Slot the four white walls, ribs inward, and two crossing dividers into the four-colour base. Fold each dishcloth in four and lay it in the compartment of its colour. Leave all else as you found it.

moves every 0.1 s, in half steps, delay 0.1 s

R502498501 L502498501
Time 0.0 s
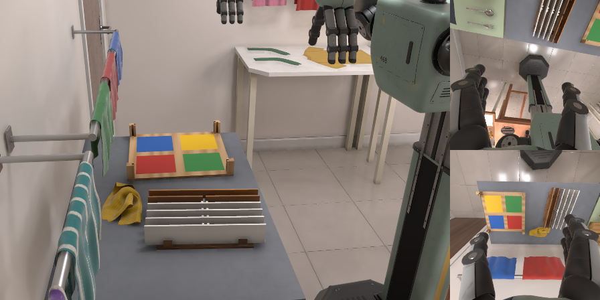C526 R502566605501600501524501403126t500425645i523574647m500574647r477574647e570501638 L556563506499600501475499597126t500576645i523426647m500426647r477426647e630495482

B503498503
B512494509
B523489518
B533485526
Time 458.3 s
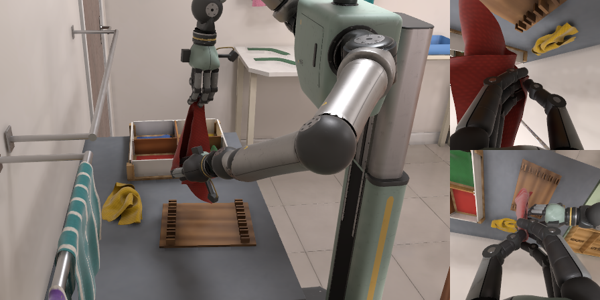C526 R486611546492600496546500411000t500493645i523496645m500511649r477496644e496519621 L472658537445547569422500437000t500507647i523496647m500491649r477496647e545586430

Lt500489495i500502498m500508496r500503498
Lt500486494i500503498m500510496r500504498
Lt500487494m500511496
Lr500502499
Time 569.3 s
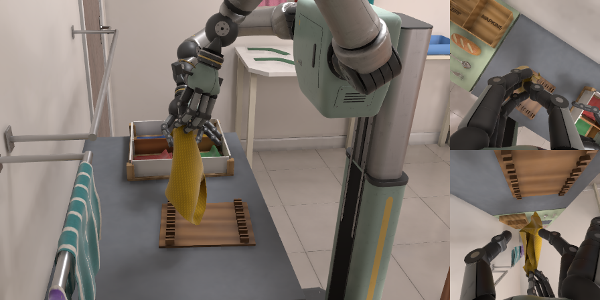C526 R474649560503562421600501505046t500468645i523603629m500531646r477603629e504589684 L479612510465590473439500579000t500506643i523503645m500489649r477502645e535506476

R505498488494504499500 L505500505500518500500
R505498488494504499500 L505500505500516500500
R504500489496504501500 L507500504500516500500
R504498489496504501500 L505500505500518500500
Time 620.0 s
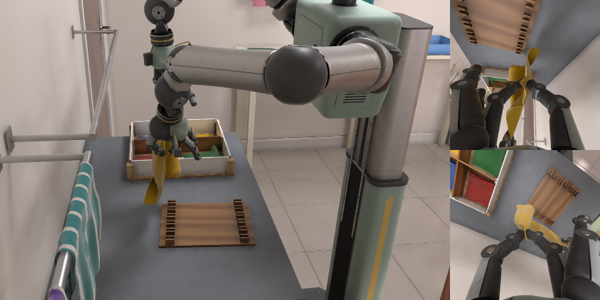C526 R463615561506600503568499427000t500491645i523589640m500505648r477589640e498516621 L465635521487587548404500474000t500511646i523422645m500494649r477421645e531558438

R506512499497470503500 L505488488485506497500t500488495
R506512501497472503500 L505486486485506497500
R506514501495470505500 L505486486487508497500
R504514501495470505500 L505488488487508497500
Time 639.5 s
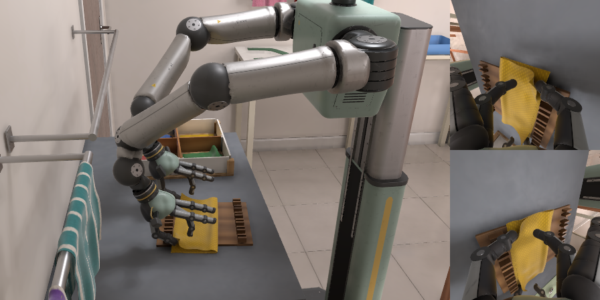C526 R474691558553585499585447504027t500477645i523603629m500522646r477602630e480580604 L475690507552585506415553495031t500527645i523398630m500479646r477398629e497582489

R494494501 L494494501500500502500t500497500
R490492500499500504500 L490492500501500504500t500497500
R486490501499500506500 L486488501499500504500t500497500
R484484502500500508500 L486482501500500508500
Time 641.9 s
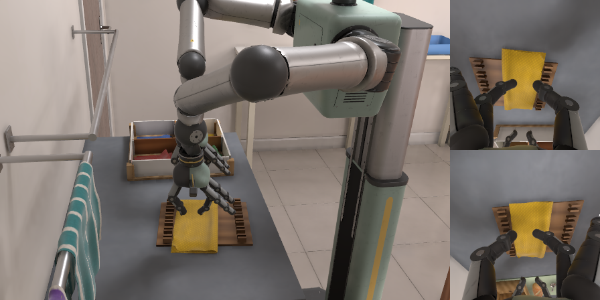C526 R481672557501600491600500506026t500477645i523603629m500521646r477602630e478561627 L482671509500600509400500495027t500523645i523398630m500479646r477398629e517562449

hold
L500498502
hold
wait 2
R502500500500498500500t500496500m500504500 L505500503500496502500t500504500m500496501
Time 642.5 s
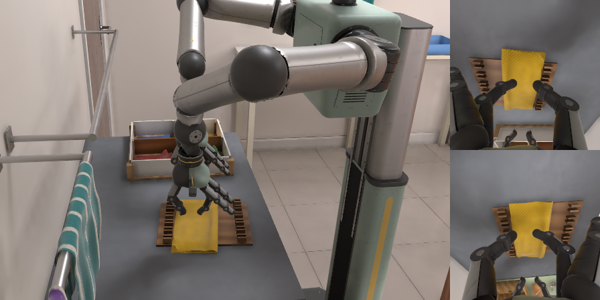C526 R481672557501600491600500506026t500477645i523603629m500521646r477602630e478561627 L482671509500600509400501495027t500523645i523398630m500479646r477398629e517562449

R500500498500494500500t500493500m500507500 L507500504500492502500t500507500m500493501
R497500495500490500500t500494500 L510500506500488500500m500494500
R494500493500486500500 L512500507500486500500
R494502493498482500500 L514500509500484500500
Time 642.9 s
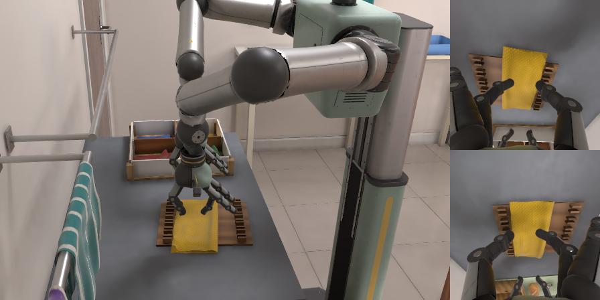C526 R480672556501600491599500511037t500472645i523603629m500527647r477602630e478561626 L483672510499600509401500488038t500528645i523398630m500473647r477398629e517563449

R494502491498480500500e501496485 L515502511500480502500
R493504489498480500500 L515502513502478501500
R493502489498478500500 L517502512502478501500
R494502491498478499500 L517502510500480500500
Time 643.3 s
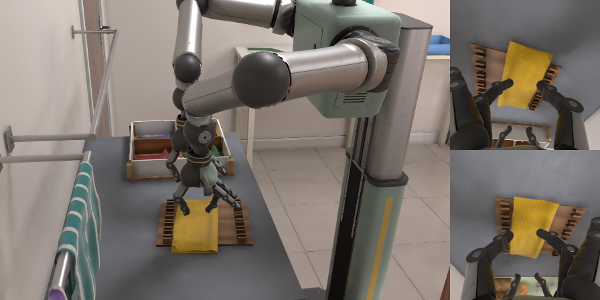C526 R478673553503599490596500526039t500471645i523603629m500528647r477602630e478560623 L486672512497599510404499473040t500530645i523398630m500472646r477398629e518565448

R491502490498478499500 L517502512500480500500
R491504490498478500500 L516502515502478501500e497502505
R493504489500478500500 L517502512502478501500e499504502
R493502489500480500500 L517500510500478500500
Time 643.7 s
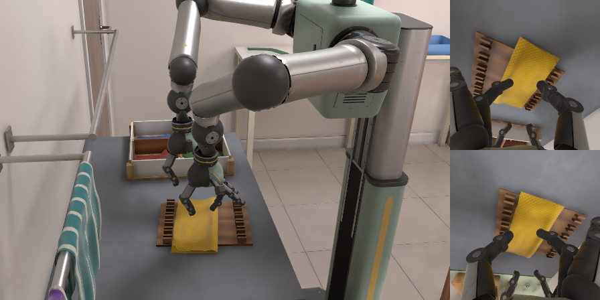C526 R476674551505599490591499541039t500471645i523603629m500528647r477602630e478560621 L489673514495599510409500460040t500530645i523398630m500472646r477398629e518566448

R493502489498480500500 L519502510500478500500
R492504492498480500500 L517502512502478501500
R492502492498478499500 L515502513502478501500
R493502489498478499500 L515502513500480500500
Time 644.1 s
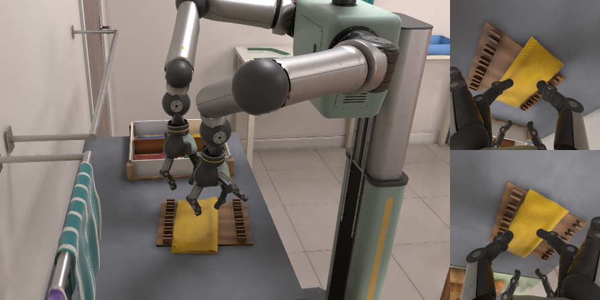C526 R474675549507599490584499555039t500471645i523603629m500528647r477602630e478560617 L492674516493599510417500444040t500530645i523398630m500472646r477398629e518567448

R495504489498478500500 L515504513500480500500
R495504489498478500500 L515504513502478501500
R495504489498478499500 L513504511502478501500
R498506490498478499500 L511506512500478502500
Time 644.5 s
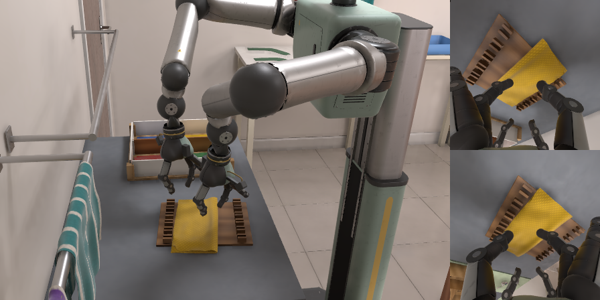C526 R473676546510599490573500568039t500471645i523603629m500528647r477602630e478561613 L495675519491599510427500432040t500530645i523398630m500472646r477398629e517569449

R500508490500480500500 L508508515500478502500
R502510489500480500500 L506508515500478502500
R504508489498478499500 L505508513500480502500e485506514
R504508489498478499500 L504508516500480502500
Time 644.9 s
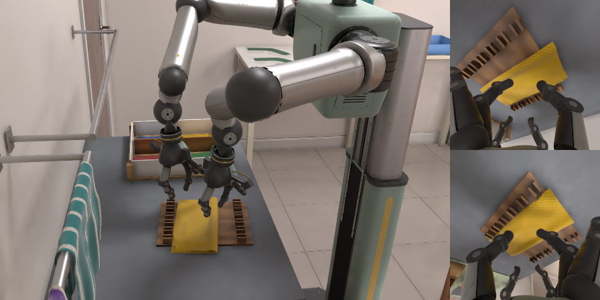C526 R472678543513599492559499581039t500471645i523603629m500528647r477602630e479562609 L496677522488599509441500419040t500530645i523398630m500472646r477398629e515572451

R504510491500480498500 L504510516501480504500
R505510488500478498500 L504510516501478504500
R505510486498478499500 L503510514500478502500
R504510489498478499500 L501510514500478502500
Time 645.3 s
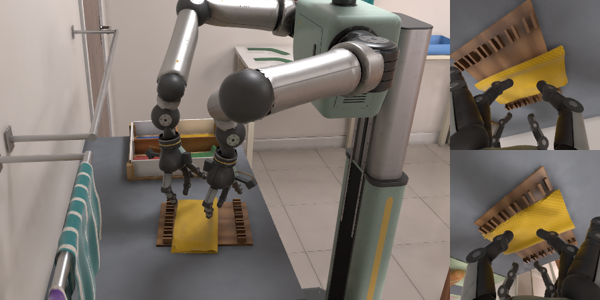C526 R473681540516599493545499589039t500471645i523603629m500528647r477602630e480563604 L497680525484598507455499411040t500530645i523398630m500472646r477398629e512574454

R504510491500478498500e503520479 L502510516500478502500
R504510489500480498500 L504510516500478502500
R505512488498480499500 L504510516501480504500
R504510489498478499500e505518478 L502510516501480504500
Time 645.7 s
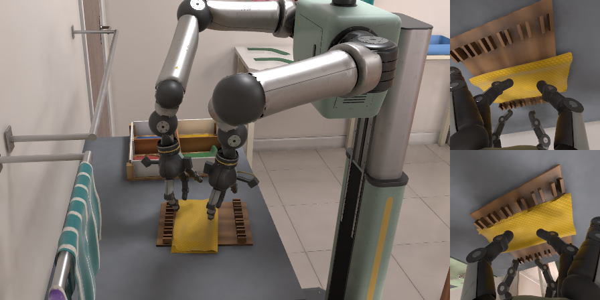C526 R473683537519598495530499595039t500471645i523603629m500528647r477602630e481566599 L497682527482598505471499404040t500530645i523398630m500472646r477398629e510577459

R505510488500478498500e503526479 L503510514500480502500
R506516490500482498500e505528478 L501516514500480502500
R506522490500484498500e507530476 L501520514500480502500
R504524493500486498500e508534480 L500524510500482502500
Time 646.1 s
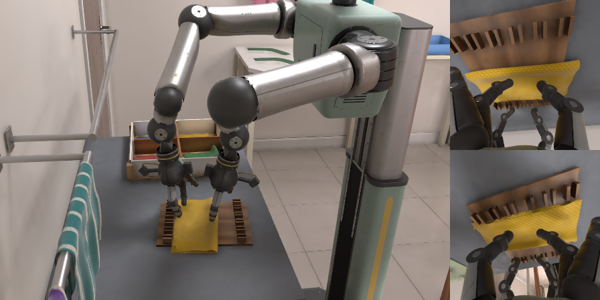C526 R474687534521598497515500599039t500471645i523603629m500528647r477602630e482570595 L497686530480598502486500401040t500530645i523398630m500472646r477398629e507581463

R505526495500490500500e505540485 L500526508501486504500
R505524495500494500500e505538486 L500524508500490502500
R505518497502496500500e509528486 L499520506500494502500
R504512499 L499514504499496502500
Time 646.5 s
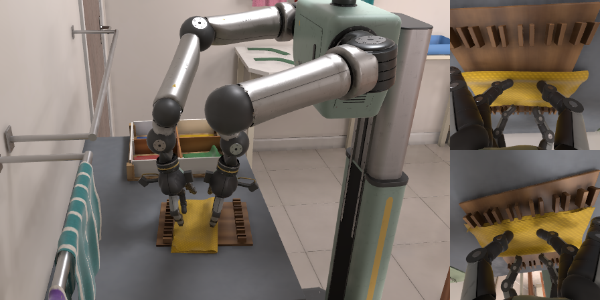C526 R475693533522597499508499600039t500471645i523603629m500528647r477602630e483578591 L496691532478598501496500400040t500530645i523398630m500472646r477398629e506586467

R504510499500498500500 L501510504498496500500
L501502504500498500500
hold
L502498501
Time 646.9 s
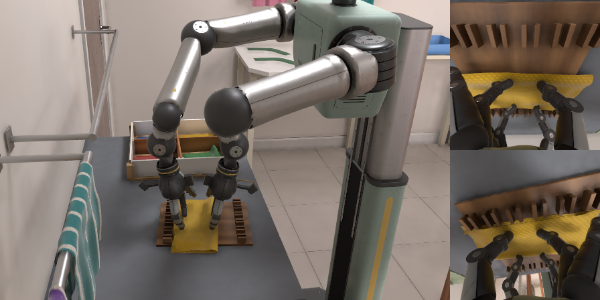C526 R475695532523597500506499600039t500471645i523603629m500528647r477602630e484580590 L496693532478597500498500400040t500530645i523398630m500472646r477398629e505588468

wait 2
R503500503 L500500502
R503504503 L500502502
R503506503 L500504502
R502504501
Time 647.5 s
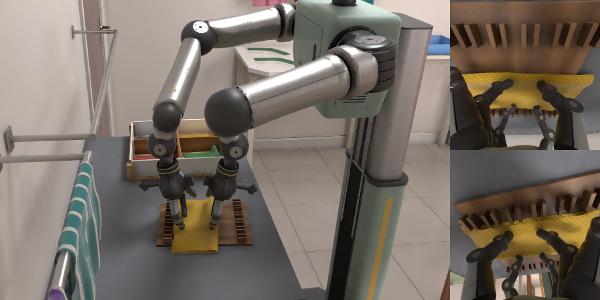C526 R475695532522597500506499600039t500471645i523603629m500528647r477602630e484580590 L496693532478597500498500400040t500530645i523398630m500472646r477398629e505588468

R504504501 L502502501
L500504500
L500504500
hold
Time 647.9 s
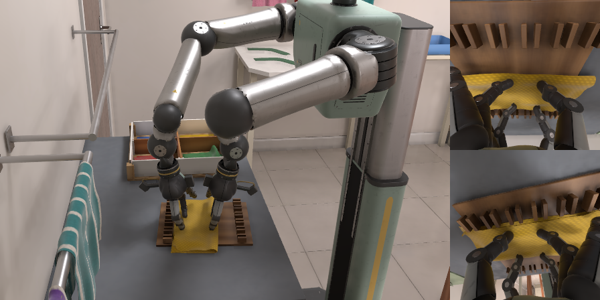C526 R475695532522597500506499600039t500471645i523603629m500528646r477602630e484581590 L496694532477597500498500400040t500530645i523398630m500472646r477398629e506588468

R502504501t500499501 Lm500499501
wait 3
Rt500498501
Rm500500501
Lm500499502
hold
hold
Lm500498501
Rm500501500
hold
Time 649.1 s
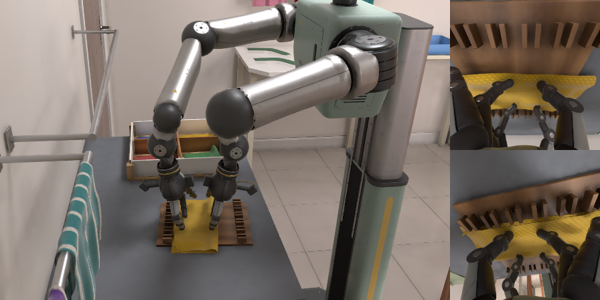C526 R475695532522597499506499600039t500471645i523603629m500528647r477602630e484581590 L495694532477597501498500400039t500530645i523398630m500473647r477398629e506588468

Rt500498500 Lm500497501
R503504503
hold
Lm500497501
Rt500498501
R502502501
Lm500497501
hold
R502504501 L500504500500500500500m500496501
R502504501500500500500
Rm500502500 L502504500500500500500
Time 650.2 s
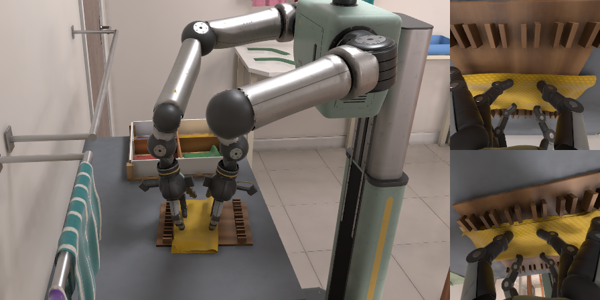C526 R475695532522597499506499600040t500470645i523603629m500528647r477602630e484581590 L495694532477597501498501400040t500530645i523398630m500472646r477398629e506588467

hold
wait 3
R504506501500500500500m500501501
hold
R503504503
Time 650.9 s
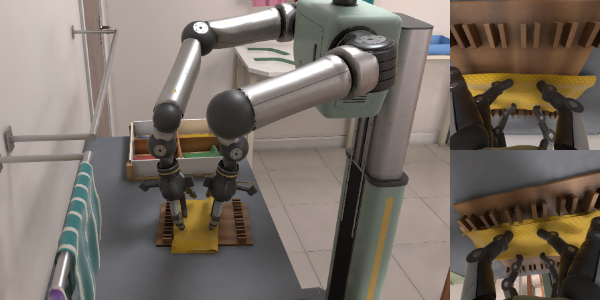C526 R475695532522597499506500600040t500471645i523603629m500528646r477602630e484581590 L495694532477597501498501400040t500529645i523398630m500472646r477398629e506588467

R503504503500500500500
Rt500503500m500497500 Lt500497500m500502500
Rt500505500m500495500 Lt500495500m500505500
hold
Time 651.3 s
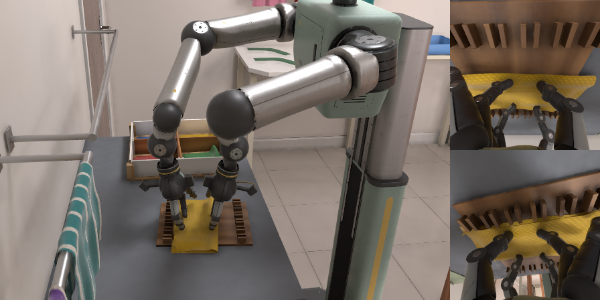C526 R475695532522597498507500600040t500470645i523603629m500528647r477602630e484581591 L495694532477597501498501400040t500529645i523398630m500472646r477398629e506588467

Rt500506500m500495500 Lt500495500
Rt500506500m500495500 Lt500495500m500504500
Rm500495500 Lt500495500m500504500
R503506503t500506500m500495500 Lt500495500m500504500
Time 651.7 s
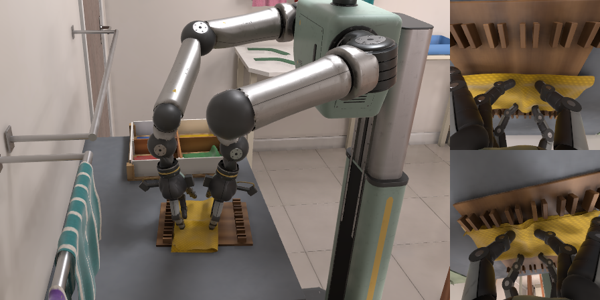C526 R475695532522597498507500600030t500475645i523603629m500523646r477602630e484581591 L495694532477597501498501400032t500526645i523398630m500476646r477398629e506588467

Rt500506500m500495500 Lt500495500m500504500
Rm500495500 Lt500495500m500504500
R503504503t500505500m500495500 Lt500495500m500504501
Rt500505500m500496500 Lt500494500m500504501
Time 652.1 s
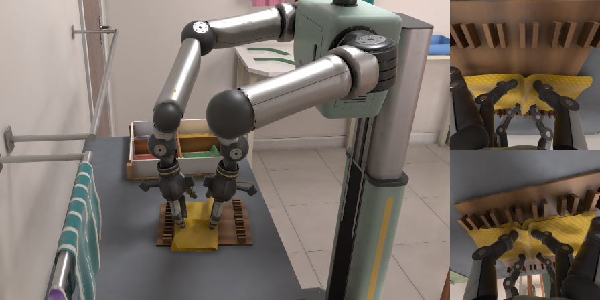C526 R476695532522597498507500600021t500479645i523603629m500518646r477602630e484581591 L495694532477597501498500400025t500523645i523398630m500480646r477398629e506588467

R503506503t500505500m500496500 Lm500505500
Rt500505500m500495500 Lt500494500m500505500
Rt500505500 Lt500494500m500505500
Rt500503500m500495500 Lt500494500m500505500
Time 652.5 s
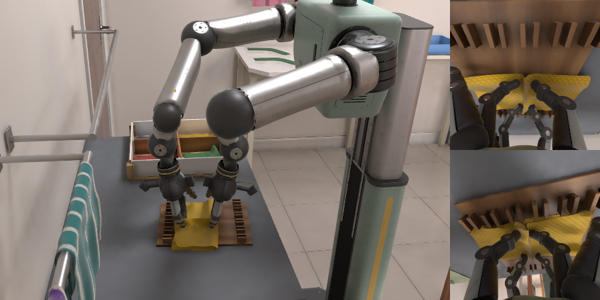C526 R476695532522597498507500600011t500484645i523603629m500513646r477602630e484581591 L495694532477597501498500400016t500519645i523398630m500485647r477398629e506588467

Rt500499500m500495500 Lt500494500m500505500
R501504506m500495500 Lt500494499m500505500
Rm500495500 Lt500494499m500505500
Rm500495500 L503504503t500493500m500506500
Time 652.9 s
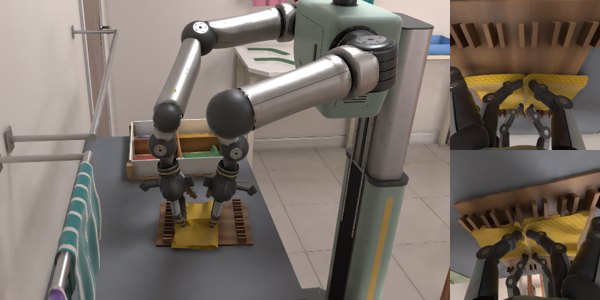C526 R476695532522597498507500600006t500485645i523603629m500509647r477602630e484581591 L495694532477597501498500400008t500515646i523398630m500490647r477398629e506588467

R502506501m500494500 Lt500494499m500506499
R502506501m500494500 L502504501t500495498m500506497r500501500
R502504501t500502499m500496498 Lt500491496i500502502m500512495r500504503
Rt500506498i500497502m500492496r500499501 Lt500488495i500506505m500515493r500506505
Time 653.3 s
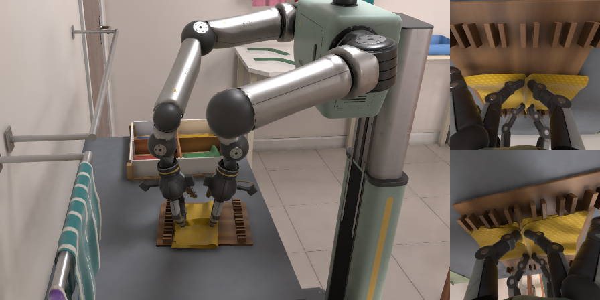C526 R476695532522597499507500600004t500484645i523603629m500506647r477602630e484581591 L495694532477597501498500400004t500513646i523398630m500492648r477398629e506588467

Rt500510497i500494505m500487494r500495504 Li500508507r500506505
Ri500494505m500486493r500492506 Li500507506r500506505
Rt500509497i500494505r500493505 Li500506505r500507505
Ri500494505r500494505 Li500506504r500507504
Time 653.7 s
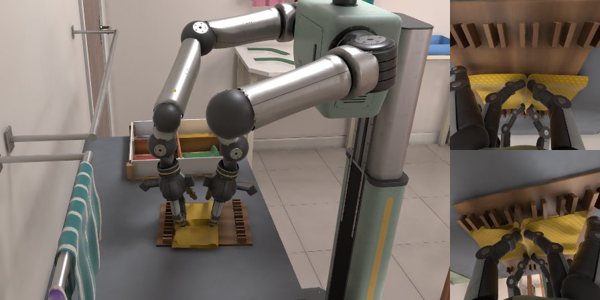C526 R476695532522597499507500600002t500485645i523598633m500505647r477598633e484581591 L495694532477597501498500400001t500512645i523405636m500494647r477405635e506588467

R502506501i500493505r500493504 Lr500507504
Ri500493504r500493504 Li500503502r500507504
Ri500493504r500493504 Li500504503r500507504
Rt500509497i500493504r500493504 Li500504503r500506503
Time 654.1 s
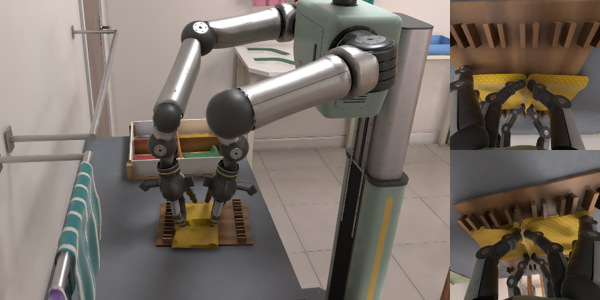C526 R476695532522597498507500600001t500485645i523591638m500505647r477590639e484581591 L495694532477597501498500400001t500512645i523411640m500494647r477412639e506588467

Ri500493504r500493504 Li500502501r500506503
Ri500493504r500493504 Li500498499r500505503
Rr500495503
hold
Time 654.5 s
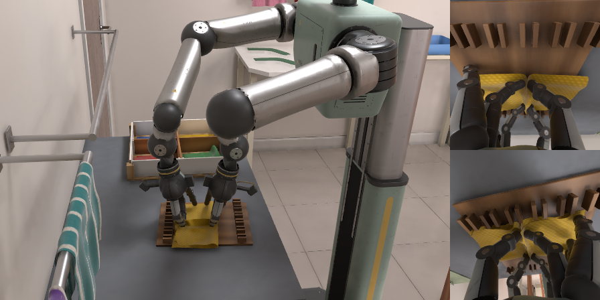C526 R476695532522597499507500600001t500485645i523585642m500504647r477582643e484581591 L495694532477597501498500400001t500512645i523415642m500494647r477419643e506588467

hold
R502502501i500496502 L501500504
R503498503r500500499 L501496504
R502490501498498499500r500501499 L502488501
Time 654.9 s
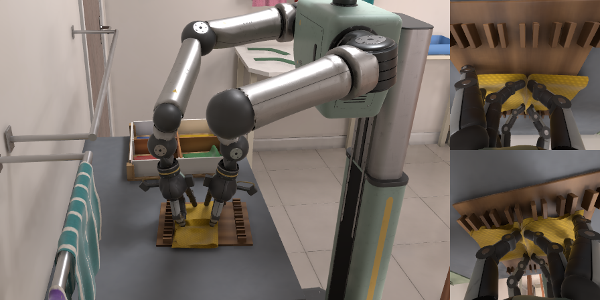C526 R476695532522597499507499600001t500485645i523583643m500504647r477578645e484581590 L495694532477597501498500400001t500512645i523413641m500494647r477422645e506588467

R502482501498496499500r500500499 L502482501500498502500t500491496i500499499m500511495r500501500
R502474501500496500500i500497501r500499500 L502474501t500494498i500498498m500507497r500499499
R502468501500496500500 L502468501i500496497r500495497
R502462501500494498500i500498501 L500464502500498500500i500493495r500492496
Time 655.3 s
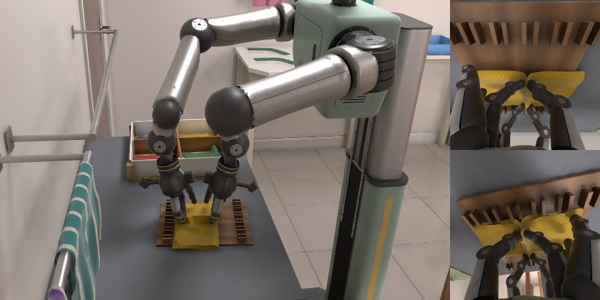C526 R476692532523597499505500600001t500486645i523580644m500504647r477578645e483578591 L495690532477597501499501400001t500512645i523414642m500493647r477423645e506586467

R503458503500494498500 L500460502r500493496
R500456502500494498500 L500458502499498502500i500493495r500494497
R502456501 L500456502499496502500
R503456503500496500500 L501456504i500494496e495466503
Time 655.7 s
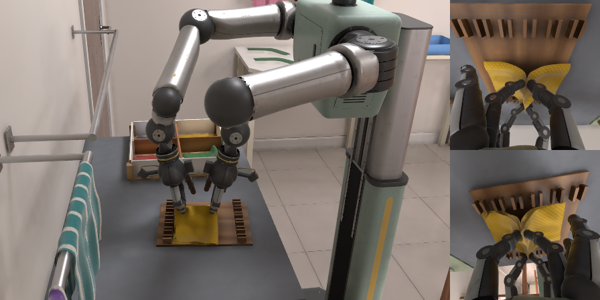C526 R476685532524597500501500600001t500486645i523578645m500504647r477577645e483572592 L495683532477597501500501400001t500512646i523412641m500493647r477415641e505581466

R503456503500496500500 L501458504500498500500e496454507
R502456501 L501456504500498500500e493442512
R503456503500498500500 L501456504e496450509
R501458506500496500500 L501458506500496498500e499462506
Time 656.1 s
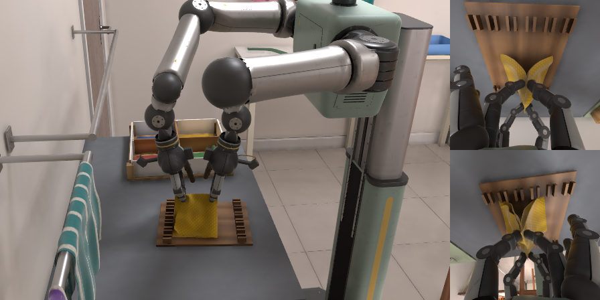C526 R476675532524597500498500600001t500486645i523578645m500504647r477577645e482565594 L495674532475597500502501400001t500512646i523407637m500493647r477412640e504571468

R499458506500496500500 L500458510e499458513
R501460512502496500500 L499460515500496500500e497448521
R498462519502496500500 L497462521500496500500e496454526
R498466525502494500500 L496466528500494500500e495466522
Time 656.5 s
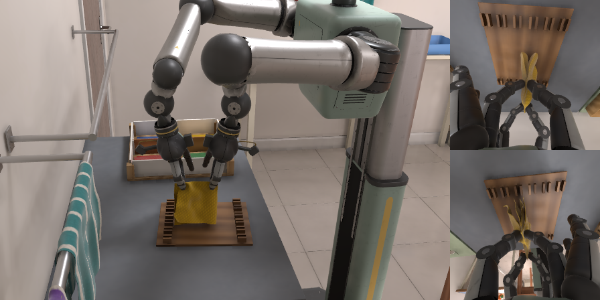C526 R475666533524597501496500600001t500486645i523578645m500504647r477577645e483559596 L495664534476597500504501400001t500512646i523406636m500493647r477412640e504560471

R497470530502494500500 L495470532502494500500
R495474532502494500500 L494474536502494501500
R496480534502494500500 L495478538502494501500e493480539
R497482538502492500500 L495482540502494500500e495468547
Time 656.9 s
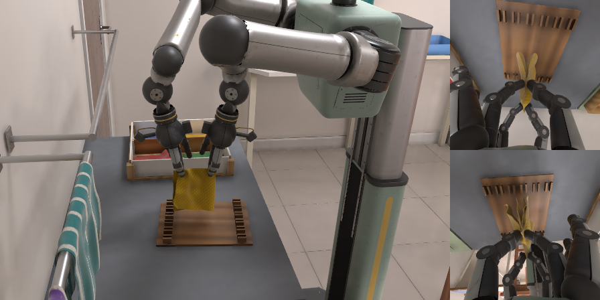C526 R474659539524597503492499600001t500486645i523578645m500504647r477577645e483553600 L494657540476597500508502400001t500512646i523406636m500493647r477412640e502555477

R497484538502492501500 L493486541502494500500e496472542
R495488538504494501500 L493490541502494501500e495488538
R494490536504494499500 L494490543502494501500
R496492536502494500500 L494492543502494501500
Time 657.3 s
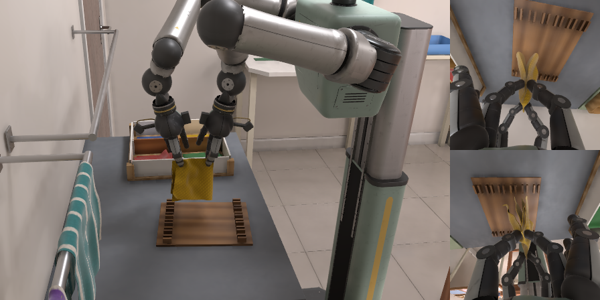C526 R472655548523597507486496599001t500486645i523578645m500504647r477577645e482549605 L492654549475597500514504401001t500512646i523406636m500493647r477412640e501549487

R494492536502494501500 L494492543504494501500
R495492538504494501500 L494492543504494501500
R495492538504494501500 L494492543502494501500
R497492538502494500500 L494492543502494501500
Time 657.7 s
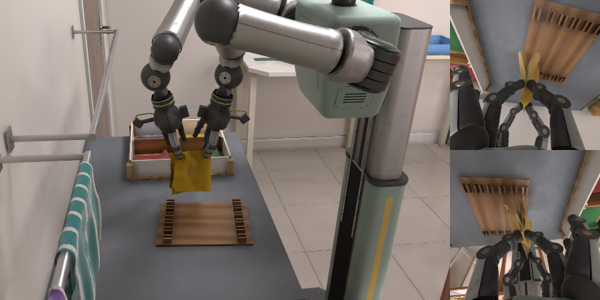C526 R471654556523597510481494598001t500486645i523578645m500504647r477577645e482546609 L490652559475597502518506402001t500512646i523406636m500493647r477412640e499549494

R496492536502494500500 L495492540502494501500
R494492536502494501500 L495492540502494501500
R497492538504494501500 L494492543502494501500e498500535
R495492538504494499500 L494492543502494501500e500496535
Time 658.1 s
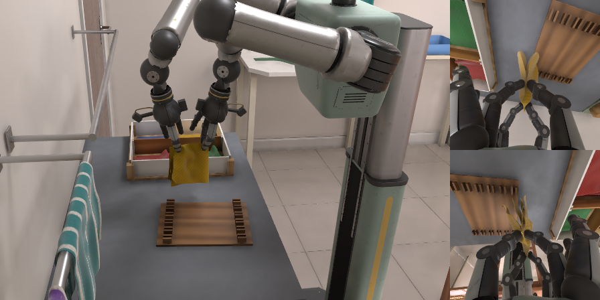C526 R469652563522597512477493597001t500486645i523578645m500504647r477577645e483544614 L488651567474597502522508403001t500512646i523406636m500493647r477412640e498550502

R496492536502492500500 L493492541504494501500
R496492536502494501500 L495492540504494501500
R494492536504494501500 L495490540502494501500
R496492536504494501500 L495490540502494501500
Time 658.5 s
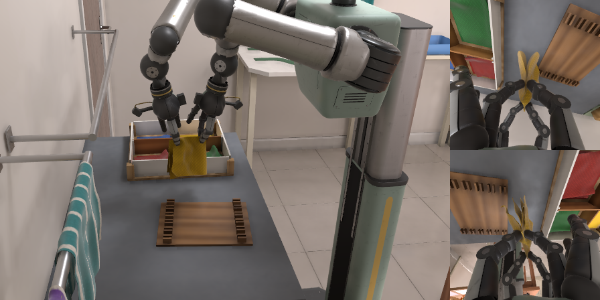C526 R467651572521596516472491596001t500486645i523578645m500504647r477577645e483541618 L486649577474596503528511404001t500512646i523406636m500493647r477412640e498549510

R496492536502494501500 L493492539502494501500
R494492536502494500500 L493492541502494501500
R496492536504494499500 L496492542504494501500
R496492534504494501500 L497492538504494499500
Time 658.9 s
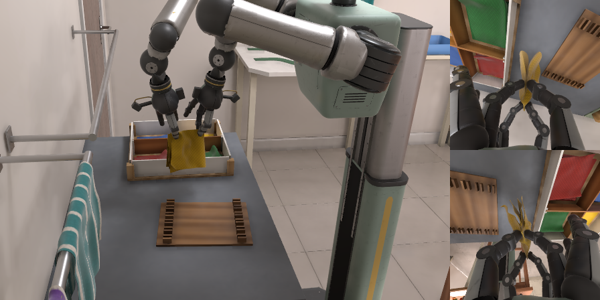C526 R466649579520596518468489594001t500486645i523578645m500504647r477577645e484539622 L484648585473596503531512406001t500512646i523406636m500493647r477412640e499550518

R497492530502494501500 L495492532502494500500
R497494523 L496494528502496501500
R498494519502496500500 L499496521502496501500e505498521
R499496513 L499496515
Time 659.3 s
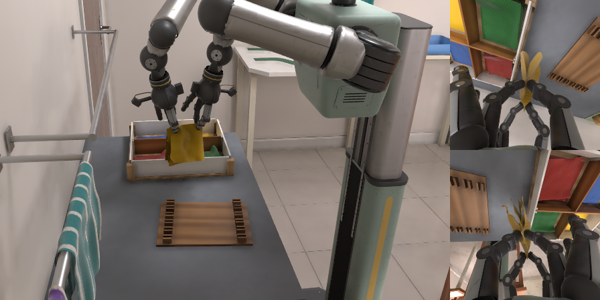C526 R464648587519596521464487593001t500486645i523578645m500504647r477577645e485537626 L482646594473596504536513408001t500512646i523406636m500493647r477412640e500551524

R501496506 L500496508
R503496503 L501496504
hold
hold
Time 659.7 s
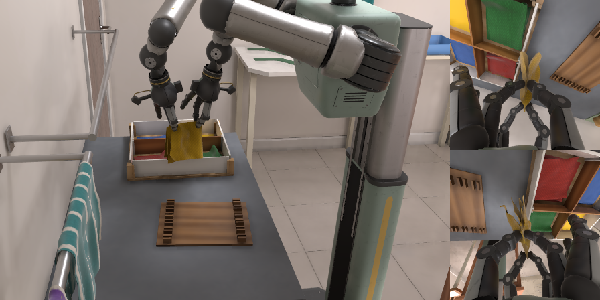C526 R464647590519596522463487592001t500486645i523578645m500504647r477577645e485536627 L482646597473596504537514408001t500512646i523406636m500493647r477412640e500550527

hold
hold
hold
R501498496 L501498496
